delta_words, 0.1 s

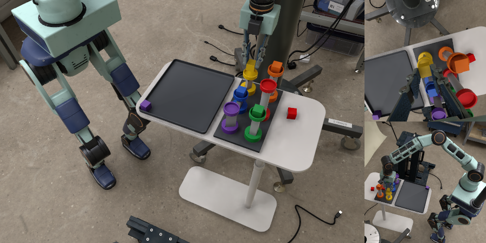R 183 664 749, 0 100 0, 90 0 -43, 26. Base. Camera 1519, -4 79 61, 100 6 0

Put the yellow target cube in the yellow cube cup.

R right 1 down 9 tipaway 0 close 26 B500500500
